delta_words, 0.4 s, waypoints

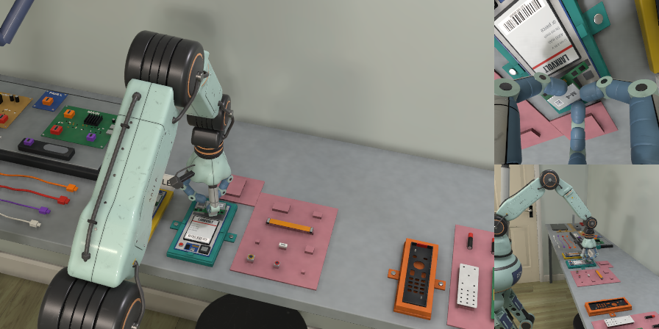R -39 1106 1210, 0 100 0, -26 0 97, 19, tips 0 -20 133, 11 6 128, -16 11 133. Base. Camera 1989, 3 63 77, 100 -4 0

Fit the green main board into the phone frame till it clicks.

R left 1 down 1 tipaway 0 close 15t500506496i499500500m504490495
